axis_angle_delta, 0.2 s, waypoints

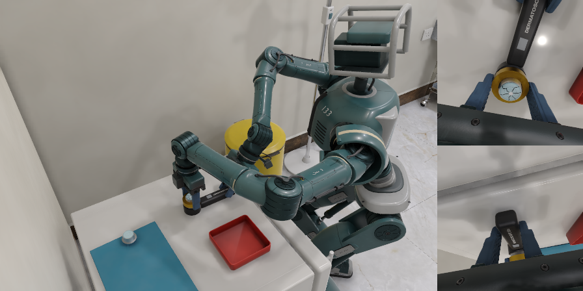R 409 248 24, 45 37 -81, -64 77 0, 30. L 504 326 48, 0 1 -100, -68 73 0, 53. Base. Camera 242 1095 892, 17 -76 -62, -98 -19 -3

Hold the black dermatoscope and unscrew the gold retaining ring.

right position: 0.0 0.0 0.0; rotation: -0.75 0.53 0.39 0.2; gripper: 1.6
left position: 0.0 0.0 0.0; rotation: 0.00 0.00 1.00 17.7; gripper: 4.2
base: 0.0 0.0 0.0
